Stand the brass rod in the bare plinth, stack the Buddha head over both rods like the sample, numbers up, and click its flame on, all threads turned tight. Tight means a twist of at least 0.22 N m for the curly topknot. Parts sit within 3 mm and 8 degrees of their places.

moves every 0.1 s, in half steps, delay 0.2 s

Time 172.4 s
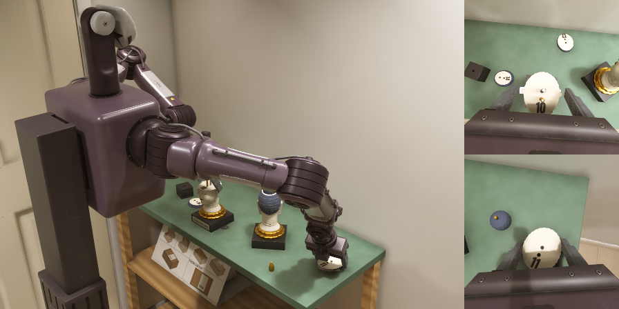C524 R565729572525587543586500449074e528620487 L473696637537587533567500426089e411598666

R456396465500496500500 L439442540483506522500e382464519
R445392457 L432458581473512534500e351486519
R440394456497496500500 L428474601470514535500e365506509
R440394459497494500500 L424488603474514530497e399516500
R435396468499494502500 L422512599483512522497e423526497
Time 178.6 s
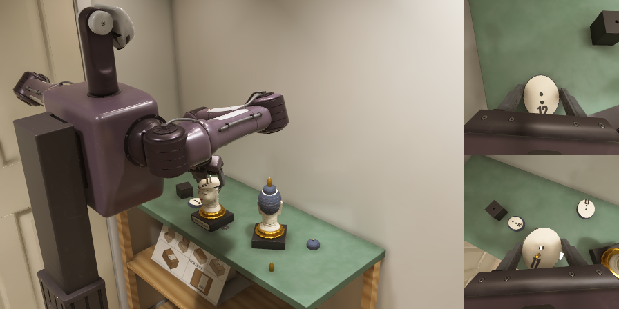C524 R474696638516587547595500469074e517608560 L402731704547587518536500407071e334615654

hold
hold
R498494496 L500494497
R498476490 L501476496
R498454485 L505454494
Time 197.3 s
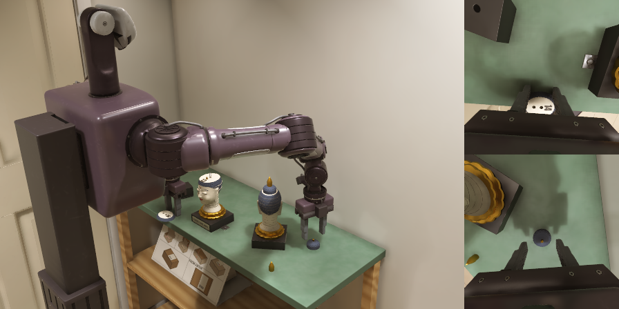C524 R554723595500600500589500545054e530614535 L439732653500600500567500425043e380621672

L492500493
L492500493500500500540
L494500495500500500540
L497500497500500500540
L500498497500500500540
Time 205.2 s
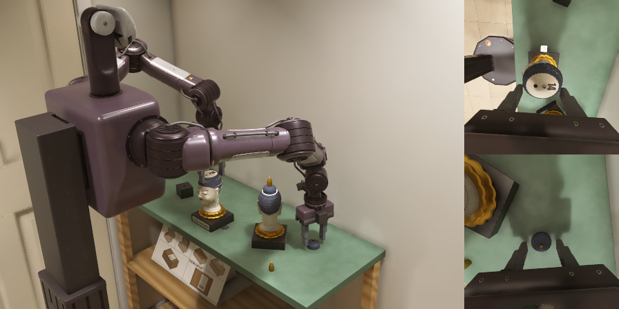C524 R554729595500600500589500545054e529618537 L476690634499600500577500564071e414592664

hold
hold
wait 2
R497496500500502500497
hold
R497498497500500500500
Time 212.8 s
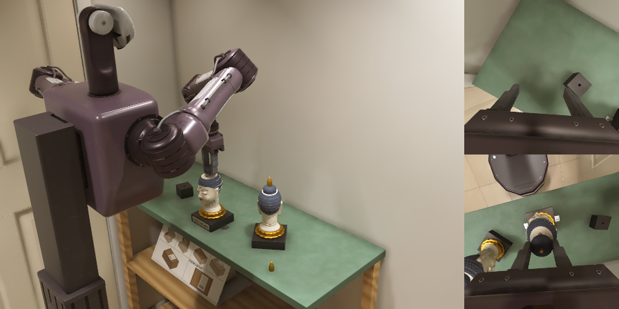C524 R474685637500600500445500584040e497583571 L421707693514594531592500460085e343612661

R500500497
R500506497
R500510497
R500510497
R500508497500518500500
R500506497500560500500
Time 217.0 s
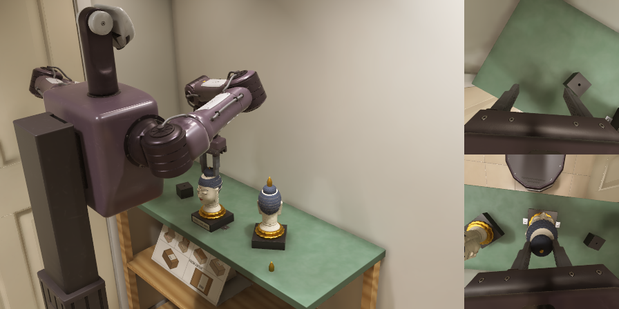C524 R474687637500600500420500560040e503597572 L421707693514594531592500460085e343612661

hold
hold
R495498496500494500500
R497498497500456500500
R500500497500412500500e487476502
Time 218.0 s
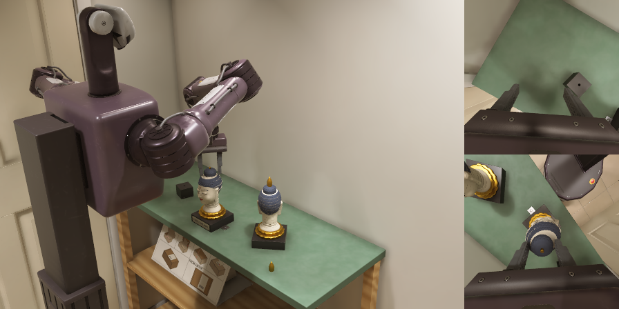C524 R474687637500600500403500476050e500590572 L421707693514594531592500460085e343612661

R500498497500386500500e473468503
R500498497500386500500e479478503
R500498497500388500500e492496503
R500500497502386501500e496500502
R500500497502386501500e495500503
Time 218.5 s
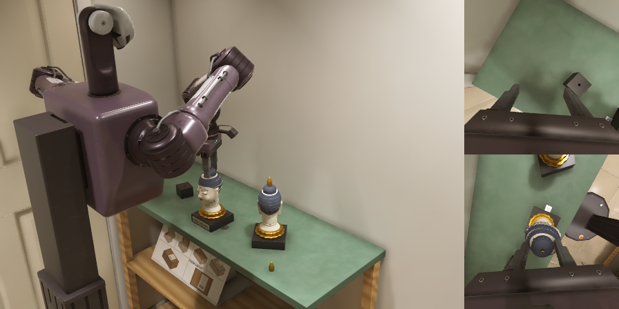C524 R474687637500600500476500403050e495582572 L421707693514594531592500460085e343612661

R501498496500386500500e497504503
R500496497500386500500e497504503
R500498497500388500500e497504503
R500498497501386498500e499506504
R498500496502386501500e500506503
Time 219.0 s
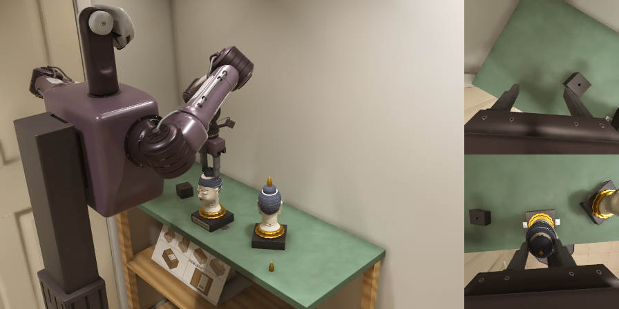C524 R474687637500600499574500433050e494582572 L421707693514594531592500460085e343612661

R500500497500388500500e495500503
R500498497500386500500e490498505
R500498497500386500500e497502503
R500498497502386501500e500506503
R500498497502386501500e500506503
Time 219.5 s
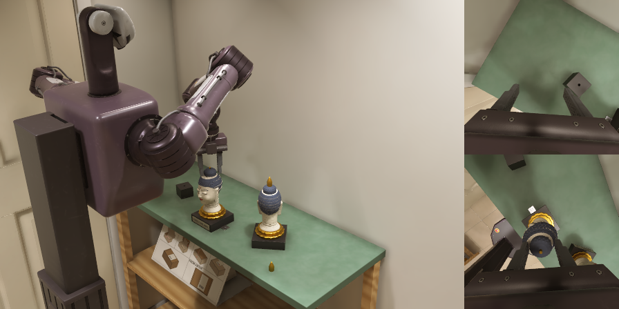C524 R474687637500600500594500535050e494582572 L421707693514594531592500460085e343612661

R501498496500386500500e499506504
R500498494500386500500e493500505
R498500496500386500500e490498505
R500500497500388500500
R500498497500388500500
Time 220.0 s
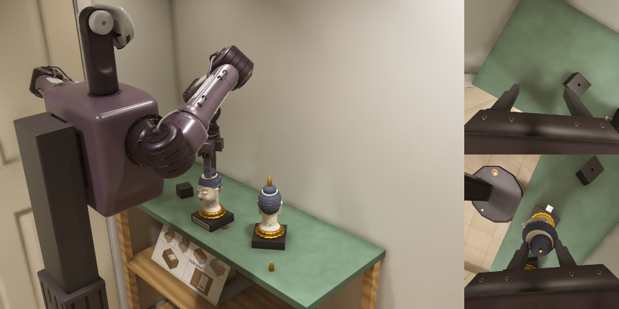C524 R475687637500600500513500599050e494581572 L421707693514594531592500460085e343612661

R500498497500392500477
R498498496500430500500
R501498496500474500500
hold
hold
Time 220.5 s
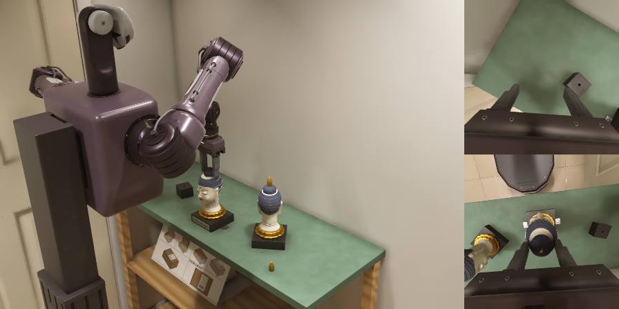C524 R474687637500600500434500575046e488576572 L421707693514594531592500460085e343612661

hold
R500498497500506500500
R500498497500544500500
R500498497502588501500
R500498497500610500500
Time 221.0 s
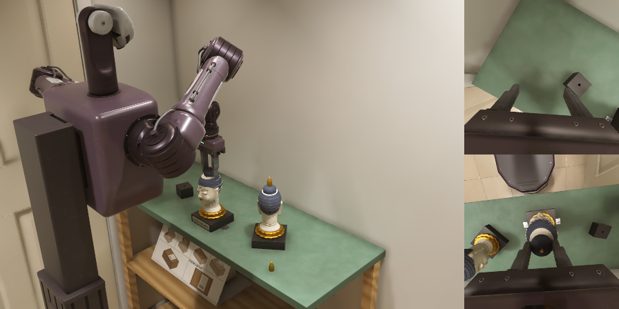C524 R474687637500600499438501579040e488576572 L421707693514594531592500460085e344612661

R500498497500614500500
R501498498501614498500
R501498498501614498500
R500498500502614501500
R500498500502614501500
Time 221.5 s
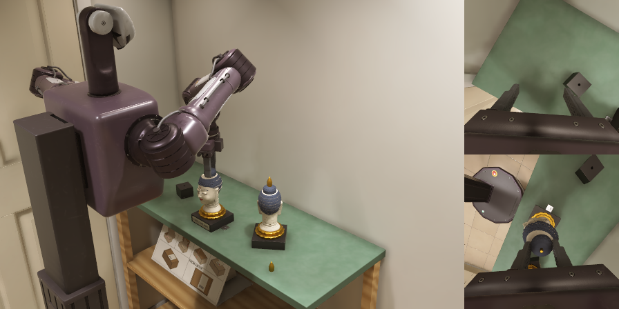C524 R474687637500600499537500593040e496584572 L421707693514594531592500460085e343612661

R500498500501612498500
R502498501501614498500
R502498501501614498500e506524502
R502498501501614498500e500512503
R503498500501614498500e497504503
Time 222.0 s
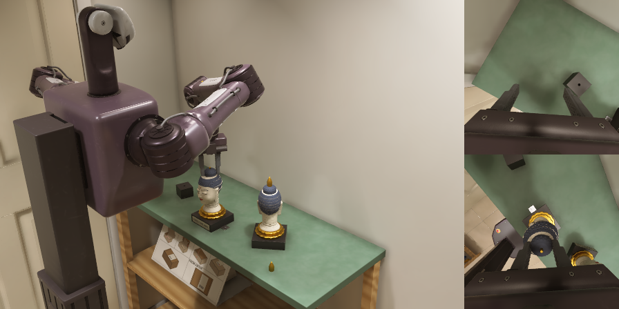C524 R474687637500600499599500511040e501593572 L421707693514594531592500460085e344612661

R503498500501614498500e495496503
R504498501501614498500e493498505
R504498501501614498500e493500505
R504498501500614497500e493500505
R506498500500612497500e492500506
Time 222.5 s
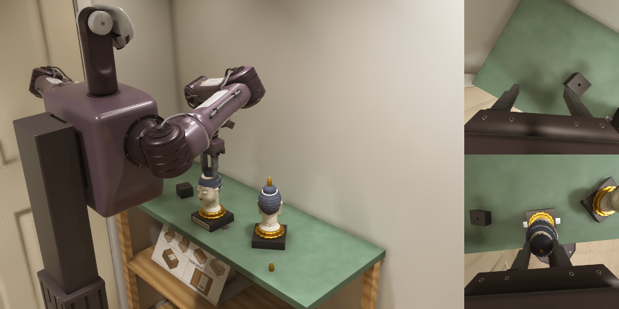C524 R474687637499600500556500417040e502594572 L421707693514594531592500460085e344612661

R506498500498614499500e493500505
R504498498498614499500e492494503
R504498498498614499500e493498505
R504498498498614499500e495500503
R504498498500614500500e493500505
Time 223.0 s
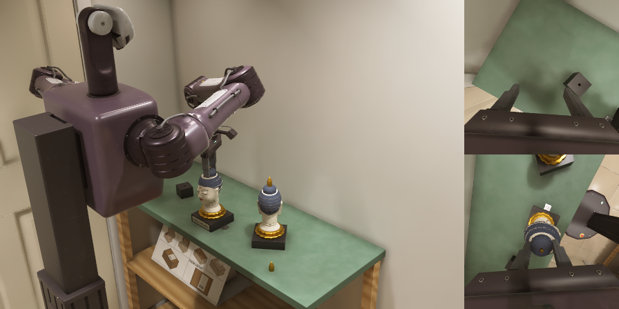C524 R474687637499600500454500411040e502594572 L421707693514594531592500460085e344612661

R504498498500614500500e496504505
R503498497500614500500e496502505
R503498497500614500500e497504503
R503498497500614500500e496506505
R503498497500608500500
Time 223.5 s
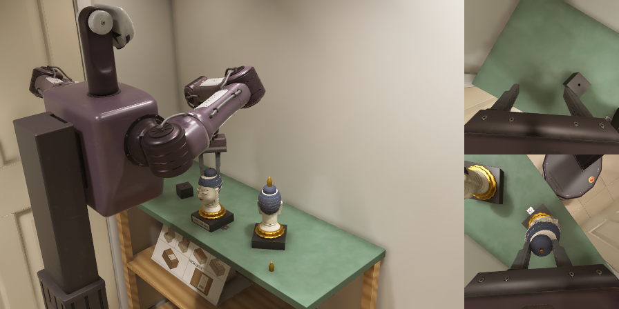C524 R474687637500600500400500500040e502594572 L421707693514594531592500460085e344612661

R503498497500570500500
R503498497500526500500
hold
hold
R501498496500498500510
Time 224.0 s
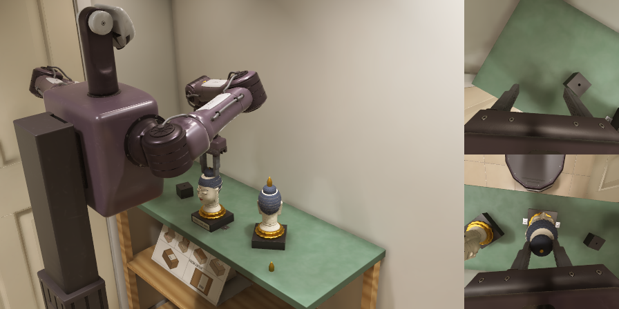C524 R474687637500600500420500560040e503597572 L421707693514594531592500460085e344612661

R501498496500498500509
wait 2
R500498497
hold
R497498497500478500500
R498498496500434500500e485478505
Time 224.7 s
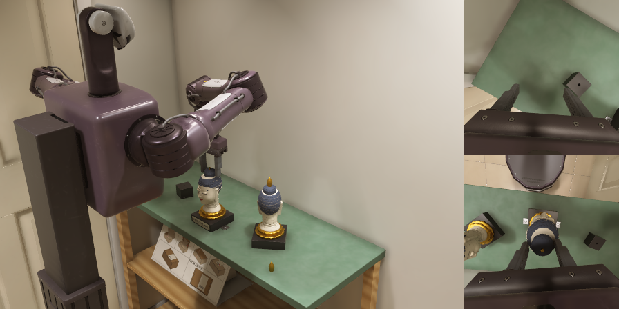C524 R475687637500600500420500560049e503597572 L421707693514594531592500460085e343612661

R500498497500398500500
R500498497501388498500
R498498496500386500500
R500498494500386500500e479468503
R500498497502386501500
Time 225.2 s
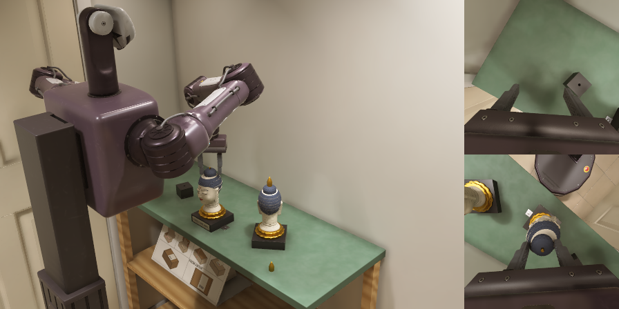C524 R474687638500600500400500498049e500592572 L421707693514594531592500460085e343612661

R500498497502388501500e473466503
R500498497500386500500
R500498497500386500500e483486504
R500498497500388500500e497502503
R501500496502388501500e500506503
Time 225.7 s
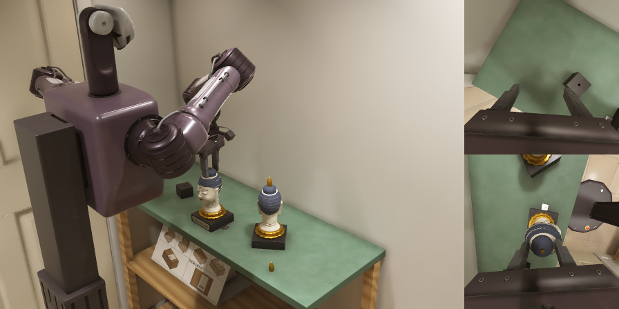C524 R474687637500600500456500410049e494582572 L421707693514594531592500460085e343612661

R501500496502386501500e500506503
R500498497501386498500e499508504
R500498497501386498500
R498498496500388500500e492498503
R498498496500386500500e500506503
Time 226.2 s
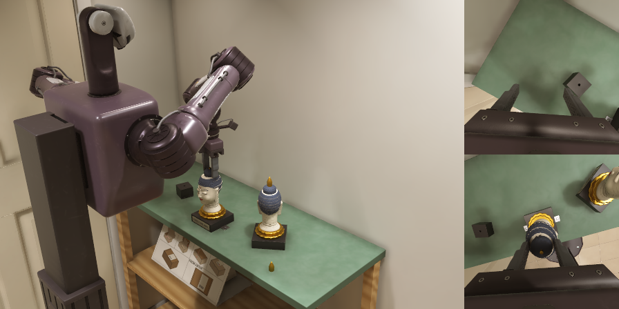C524 R474687637500600500559500419049e495582572 L421707693514594531592500460085e343612661

R500500497500386500500e502510504
R501498498500388500500e500506503
R500498497500388500500e497504503
R500498497500386500500e497502503
R500498497500386500500e495500503
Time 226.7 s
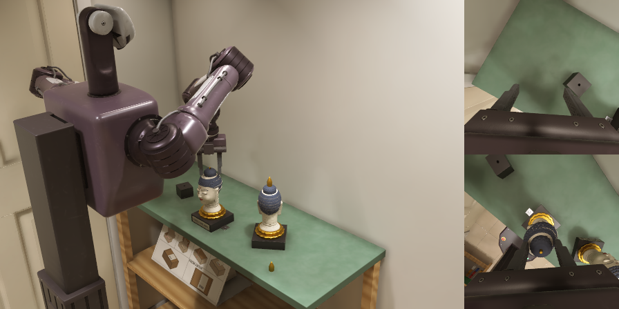C524 R474687637500600500599500513049e494582572 L421707693514594531592500460085e343612661

R501498496500386500500e495500503
R500500494500386500500e497504503
R500498497502386501500e500504503
R500498497500386500500e492496503
R500498497500386500500
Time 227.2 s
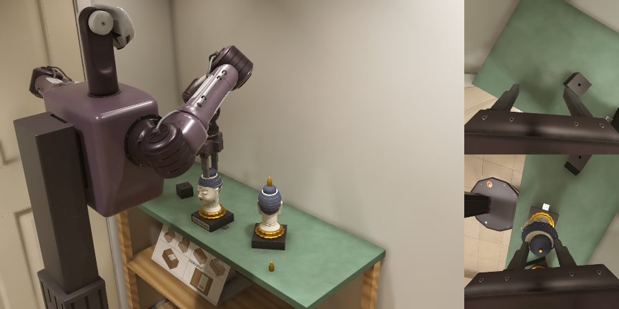C524 R474687637500600500535500594049e494582572 L421707693514594531592500460085e343612661

R498500496500386500500
R498498496500410500477
R500498497500454500500
hold
hold
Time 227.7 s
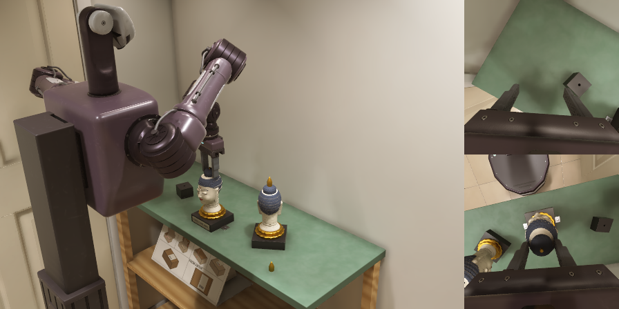C524 R474687637500600500438500578049e490577572 L421707693514594531592500460085e343612661

hold
hold
hold
hold
R498498496500522500500
R498498496500568500500
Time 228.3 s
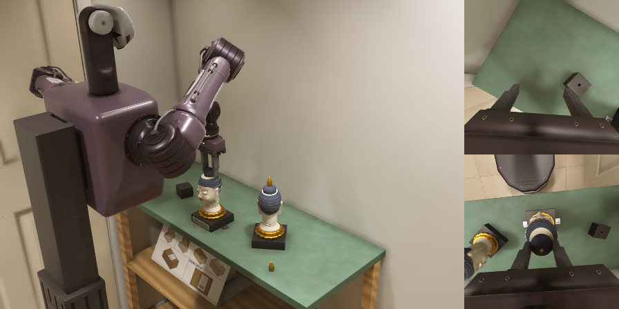C524 R474687637500600500434500575040e489576572 L421707693514594531592500460085e343612661

R498498496500602500500
R498498496500612500500
R500498497500614500500
R498498499500614500500
R498498499500614500500
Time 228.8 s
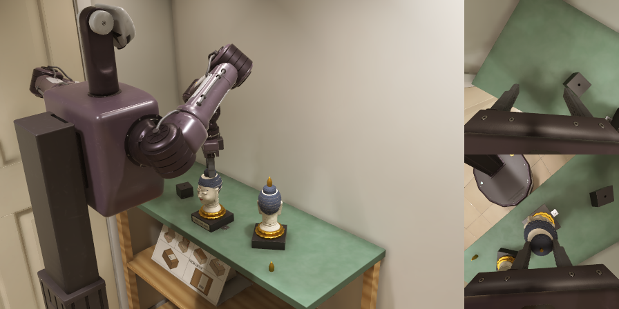C524 R475687637500600500494500600040e494581572 L421707693514594531592500460085e343612661

R500498500500614500500
R499498502502612501500
R499498502502614501500
R500498503502614501500e509528502
R500498503502614501500e500512503
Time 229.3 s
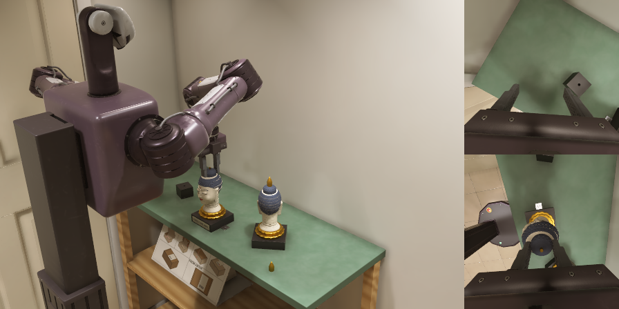C524 R474687637500600500585500552040e500591572 L421707693514594531592500460085e343612661

R503498503502614501500e499502502
R503498503501614498500e499504502
R503498503501614498500e497504503
R504498501501614498500e495498503
R504496501501614498500e495498503
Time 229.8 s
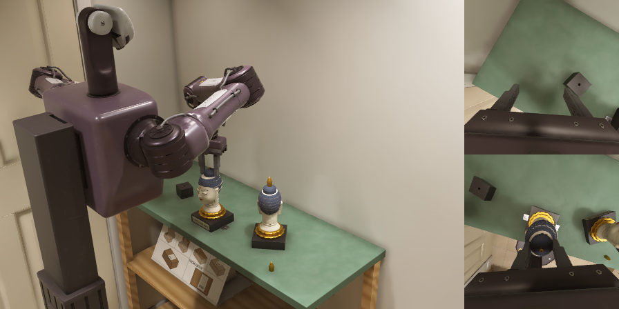C524 R474687637500600499586500449040e502594572 L421707693514594531592500460085e343612661

R507496501501616498500e497502503
R506496500501616498500e493496505
R506496500501614498500e493498505 L500498497
R507496498498614499500e496506505
R507496498498614499500e493500505
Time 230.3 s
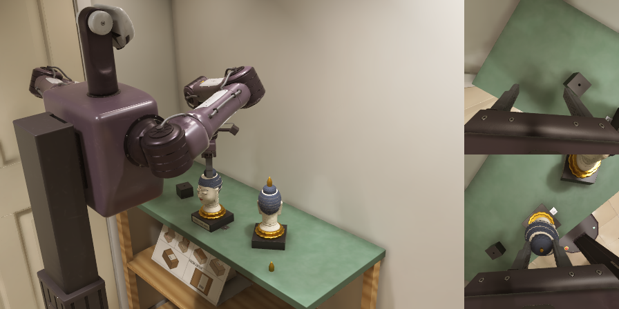C524 R473687637499600500495500400040e502594572 L421707693514594531592500460085e344612661

R505496497498616499500e495498503
R505496497498614499500e493500505
R504496495498614499500e495498503
R504496495498614499500e495500503
R504496495500614500500e497504503
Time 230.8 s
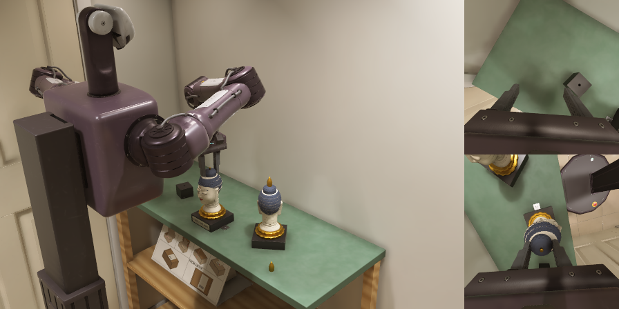C524 R474687638500600500409500458040e502594572 L421707693514594531592500460085e343612661

R502496494500614500500
R502496494500592500500e502518504
R501496496500546500500
hold
R501496496500502500500
